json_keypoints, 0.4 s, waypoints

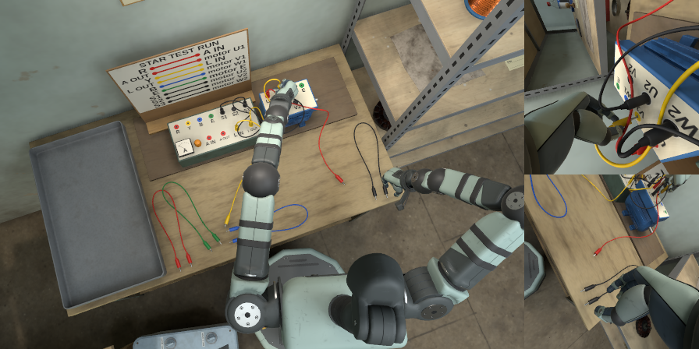R 382 -257 971, -29 -16 -94, 80 49 -33, 17, tips 12 19 104, 13 60 105, 6 36 62, -8 34 55. L 738 76 1013, 64 36 -68, -49 87 0, 2, tips 12 -29 104, 13 -50 105, 6 -38 52, -8 -36 47. Base. Camera 142 170 2268, 24 -1 -97, -6 -100 0
{"right": {"points": [417.0, -237.5, 1084.1, 367.3, -266.2, 977.1, 396.7, -248.1, 964.9], "thumb": [12.4, 18.8, 104.3], "index": [12.9, 60.1, 105.2], "middle": [5.7, 36.2, 62.2], "ring": [-8.1, 33.5, 55.0]}, "left": {"points": [661.6, 32.9, 1094.9, 733.1, 85.2, 1013.3, 743.8, 66.1, 1013.3], "thumb": [12.2, -29.2, 104.1], "index": [13.1, -49.7, 105.2], "middle": [5.5, -37.7, 52.1], "ring": [-8.4, -35.9, 47.1]}, "base": [0.0, 0.0, 0.000]}

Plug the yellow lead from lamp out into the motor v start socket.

{"right": {"points": [415.7, -236.1, 1084.6, 367.3, -265.3, 977.1, 396.7, -247.3, 965.2], "thumb": [12.5, 18.7, 104.4], "middle": [5.7, 36.3, 61.8], "ring": [-8.1, 33.5, 55.1]}, "left": {"points": [661.9, 31.4, 1091.1, 733.7, 83.2, 1009.4, 743.4, 65.7, 1009.4], "thumb": [13.2, -38.0, 101.3], "index": [14.0, -41.7, 102.8], "middle": [5.5, -37.8, 53.0], "ring": [-8.4, -36.0, 47.0]}}
